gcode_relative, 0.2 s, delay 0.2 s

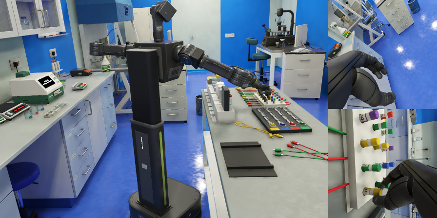R 516 -507 54, -20 -54 -82, 94 -35 0, 4, tips 12 28 105, 13 52 106, 5 37 62, -9 34 56, -18 33 50. L 281 532 204, 0 0 -100, -67 -74 0, 36, tips 13 -15 105, 20 -64 105, 6 -64 105, -8 -34 55, -18 -33 50. Base. Camera -1220 -1184 614, 69 64 -32, 66 -75 -6

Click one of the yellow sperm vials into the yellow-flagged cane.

T1 G91 G1 X0.0 Y0.2 Z0.3 A0.0 B0.0 C0.0 S0.0
T1 M100 (thumb) 1.0 6.8 -1.8
T1 M100 (index) 1.1 -3.7 -1.6
T1 M100 (middle) -0.7 0.0 -2.5
T1 M100 (ring) -0.8 0.0 -2.5
T1 M100 (little) 0.8 0.0 -1.6
